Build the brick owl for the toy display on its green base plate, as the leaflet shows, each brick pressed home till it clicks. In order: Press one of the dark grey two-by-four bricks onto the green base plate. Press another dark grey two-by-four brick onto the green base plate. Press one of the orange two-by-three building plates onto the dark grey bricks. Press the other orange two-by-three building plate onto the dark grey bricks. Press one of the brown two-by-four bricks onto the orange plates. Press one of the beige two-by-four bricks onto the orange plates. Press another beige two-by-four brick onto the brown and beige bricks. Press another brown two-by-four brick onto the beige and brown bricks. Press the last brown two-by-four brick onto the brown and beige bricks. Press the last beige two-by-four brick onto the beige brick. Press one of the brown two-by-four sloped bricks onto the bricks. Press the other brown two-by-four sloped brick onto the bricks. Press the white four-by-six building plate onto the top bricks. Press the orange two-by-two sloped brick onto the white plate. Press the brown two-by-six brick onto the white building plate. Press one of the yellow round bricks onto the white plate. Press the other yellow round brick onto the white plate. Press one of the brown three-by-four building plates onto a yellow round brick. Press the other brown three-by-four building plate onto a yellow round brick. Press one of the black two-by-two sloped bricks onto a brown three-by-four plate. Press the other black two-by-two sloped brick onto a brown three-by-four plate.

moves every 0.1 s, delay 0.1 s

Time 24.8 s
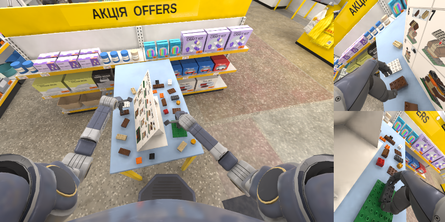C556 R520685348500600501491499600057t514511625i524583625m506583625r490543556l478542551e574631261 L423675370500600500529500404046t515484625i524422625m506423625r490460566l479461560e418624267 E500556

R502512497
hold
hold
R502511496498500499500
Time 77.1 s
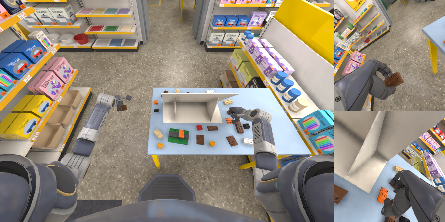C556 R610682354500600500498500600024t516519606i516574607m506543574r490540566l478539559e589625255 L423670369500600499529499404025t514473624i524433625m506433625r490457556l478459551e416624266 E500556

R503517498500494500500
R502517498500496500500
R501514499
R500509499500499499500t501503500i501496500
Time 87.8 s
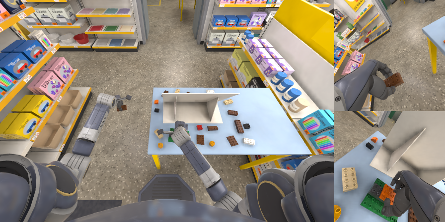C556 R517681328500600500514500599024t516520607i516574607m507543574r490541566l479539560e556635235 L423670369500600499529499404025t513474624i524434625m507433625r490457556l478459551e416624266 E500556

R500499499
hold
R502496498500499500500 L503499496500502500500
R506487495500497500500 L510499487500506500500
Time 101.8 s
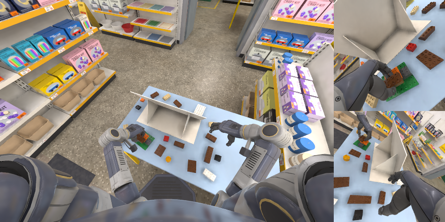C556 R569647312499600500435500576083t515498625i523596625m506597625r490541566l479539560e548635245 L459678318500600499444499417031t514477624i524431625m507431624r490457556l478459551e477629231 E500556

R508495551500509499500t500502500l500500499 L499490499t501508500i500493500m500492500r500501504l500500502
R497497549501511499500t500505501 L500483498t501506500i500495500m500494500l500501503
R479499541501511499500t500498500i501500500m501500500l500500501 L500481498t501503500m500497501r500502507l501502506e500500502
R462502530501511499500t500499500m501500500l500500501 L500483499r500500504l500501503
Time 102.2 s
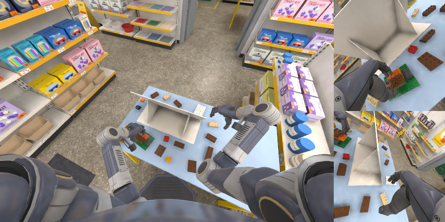C556 R569646331499600499446500584077t515501625i523593625m506594625r490541566l479539559e544632262 L459673318500600499444499417043t515483624i524425625m507425624r490458559l478459553e476629231 E500556

R452509518501510499500m500500499 L499490499t500499500r500499503
R449516508501509500500t500500499m499500500 L499496499r500500502l500500502
R450522502501507500500 Li500499500r500500502
R453527499501506500500 L500500499
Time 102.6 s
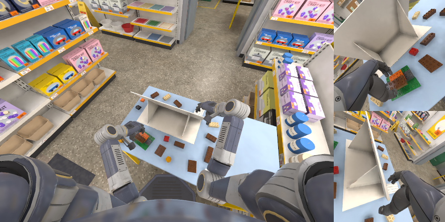C556 R547652339500600499460501591079t515500624i524594626m506594625r490541566l479539560e544634250 L459669318500600499444500417042t515482624i524425625m507425625r490458564l478460557e476629232 E500556

R455528498501505500500 Lr500501501l501500502
R462523500501504500500 Lr500501501
R483503513501498500500
R505483528501491500500 Lr500501501
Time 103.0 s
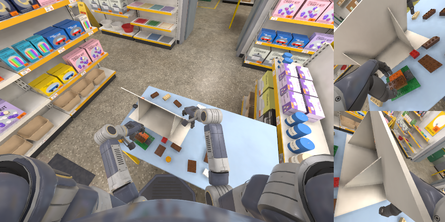C556 R532660341500600500462501593079t515500624i524594626m506594625r490541566l479539560e547635246 L459669318500600499444499417043t515482624i524424625m507425625r490459565l479460559e476629232 E500556

R517473538500488500500e460486557
R521471540500486500500e469479566
R524473540500484500500
R530478539501481500500
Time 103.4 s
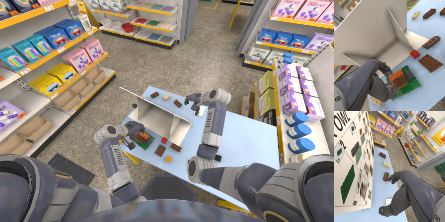C556 R541649358500600499444501583079t515500624i524594626m506594625r490541566l479539560e534626273 L459669318500600499444499417043t515482624i524424625m507425625r490460566l479460559e476629231 E500556

R537486533501477500500
R544494523501474500500
R547501502501473500500
R546507482501474500500
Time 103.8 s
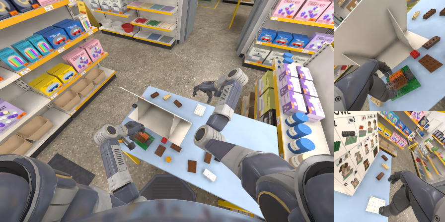C556 R556645369500600500420500560079t515500624i524594626m506594625r490541566l479539560e542616291 L459669318500600499444499417043t515482624i524424625m507425625r490460566l479460559e476629231 E500556

R539518471501478499500
R530529468500483499500
R524537468500486500500e513509489
R521539470500488500500
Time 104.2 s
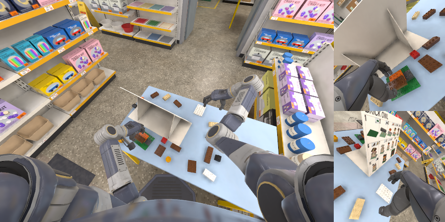C556 R573657355500600500404500529079t515500624i524594626m506594625r490541566l479539560e556617292 L459669318500600499444499417043t515482624i524424625m507425625r490460566l479460559e476629231 E500556

R518538472500490500500
R517535474500491499500
R513528479500493499500
R509519485500495500500
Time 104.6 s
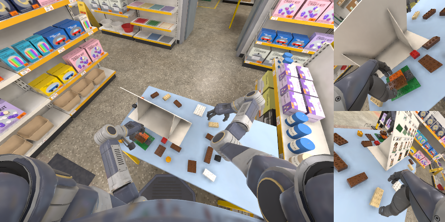C556 R581673344500600500401500516079t515500624i524594626m506594625r490541566l479539560e560621286 L459669318500600499444499417043t515482624i524424625m507425625r490460566l479460559e476629231 E500556

R505509492
R501502497
hold
hold
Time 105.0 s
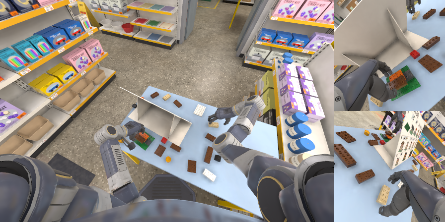C556 R582676343500600500401500514079t515500624i524594626m506594625r490541566l479539560e561622286 L459669318500600499444499417043t515482624i524424625m507425625r490460566l479460559e476629231 E500556

hold
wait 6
R496505504500498500500
R494512508500497499500
R495517507500498499500
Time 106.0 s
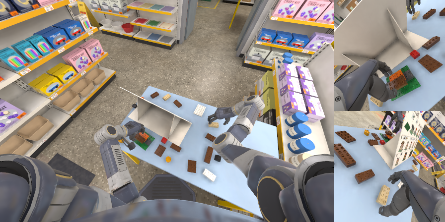C556 R581677344500600500401500512079t515500624i524594626m506594625r490541566l479539560e562621287 L459669318500600499444499417043t515482624i524424625m507425625r490460566l479460559e476629231 E500556

R497518504500499500500
R498515501500499500500
R499511499t500506500i500496500m500496500
Rm500495500
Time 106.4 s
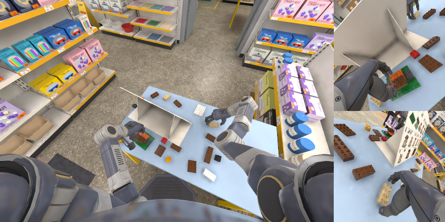C556 R580684346500600499401500510079t515500624i524594626m506594625r490541566l479539560e563620288 L459669318500600499444499417043t515482624i524424625m507425625r490460566l479460559e476629231 E500556

R500501499t500506500i500496500m500495500
Rt500506500i500495500m500495500
Rt500506500m500495500
Rt500505500i500495500m500495500
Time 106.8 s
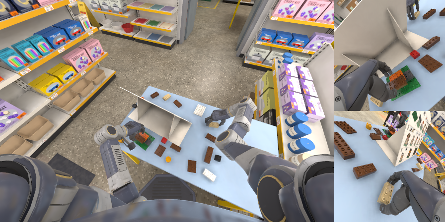C556 R581686346500600500401500510064t515508624i524587626m506587625r490541566l479539560e564620288 L459669318500600499444499417043t515482624i524424625m507425625r490460566l479460559e476629231 E500556

Rt500501500i500495500m500495500
Ri499500500m501500500
Rt500515499i499495500m500494499r500500499l500500499
R499497499t502530495i499489499m500488497r500500497l501500497 L498499500501499500500
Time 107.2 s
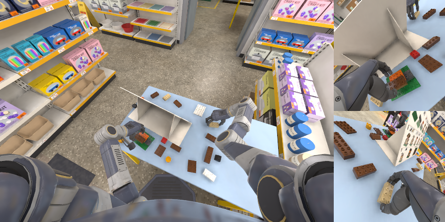C556 R581686346500600500401500510062t515508624i524585626m506585626r490541566l479539560e564620288 L459669318500600499444499417043t515482624i524424625m507425625r490460566l479460559e476629231 E500556

R499486499t503539491i499482498m500482496 L489496507501494500500
R499474497i499481498m500481496r500500497l501500497 L478491514500487500500
R499470482t503538490i499479497m499479495r500500497l501500497 L467487521500481500500
R498472467 L462485525501478500500
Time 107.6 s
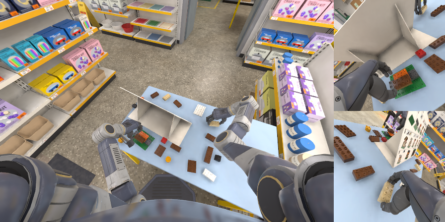C556 R580678345501600500401501510057t515512624i524585625m507585625r490540562l479539556e560622285 L452667322500600499456499410043t515482624i524424625m507425625r490460566l479460559e469632234 E500556

R498480467r500500497l500500498 L470488519501482500500
R497488474r500500497l500500498 L481492512501488500500
R498493479 L486494510500491500500
R499494481r499501498l500501498 L486494510500492500500
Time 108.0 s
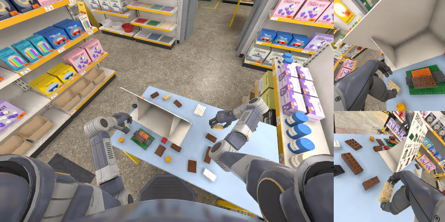C556 R580671332501600500401501510057t515512624i524584625m506584625r491540559l479539553e557627277 L441662331500600500479500402043t515482624i524424625m507425625r490460566l479460559e456635237 E500556

R500493480e507509479 L486494509501492500500
R492493475499501500500e514514462 L485493510501490500500
R478492465499503500500r500501499l500501499e506516448 L482492511500489500500e460499506
R463492462500504500500e491514446 L483493510500490500500e464497506
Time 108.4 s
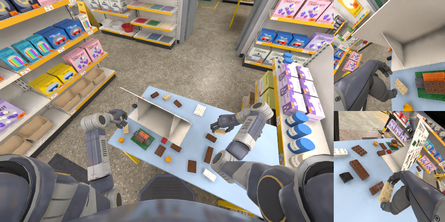C556 R577668321501600499401501512057t515512624i524584625m506584625r490541557l479540552e560633261 L434659335500600500493500400043t515482624i524424625m507425625r490460566l479460559e442635239 E500556

R451495469500505501500 L490496505e482498503
R447498476500506501500r500501499l500501499 Le496499501
R447500479500506500500
R448501479500506500500
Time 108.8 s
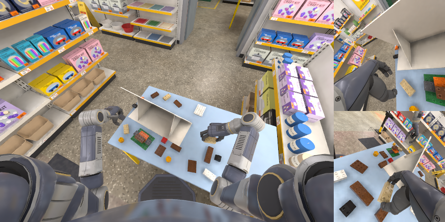C556 R556666309501600499402501520057t515512624i524584625m506584625r490542556l478541551e552635239 L431658338500600500500500400043t515482624i524424625m507425625r490460566l479460559e438634240 E500556

R447500479500506501500
R446499481500506501500
R446500484501506501500
R445500489501507501500
